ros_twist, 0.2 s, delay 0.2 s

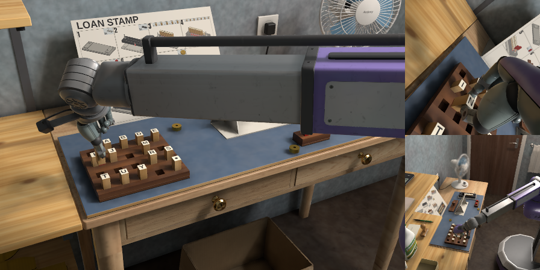R 618 523 96, 2 -24 -97, 100 8 0, 0, tips 15 34 122, 16 62 122, 7 32 73, -8 28 67, -16 30 58. Base. Camera -160 612 566, 80 -33 -50, -38 -93 1

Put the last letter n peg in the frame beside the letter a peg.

twist: {linear: {x: 0.062, y: -0.229, z: 0.053}, angular: {x: -0.08, y: 0.05, z: 0.59}}
gripper: {position: 0.000}
thumb: {thumb_x: 0.000, thumb_y: 0.000, thumb_z: 0.000}
index: {index_x: 0.000, index_y: 0.000, index_z: 0.000}
middle: {middle_x: 0.000, middle_y: 0.005, middle_z: -0.007}
ring: {ring_x: -0.004, ring_y: 0.000, ring_z: -0.006}
little: {little_x: -0.002, little_y: -0.002, little_z: -0.008}
cmd_vel: {linear: {x: 0.000, y: 0.000}, angular: {z: 0.00}}
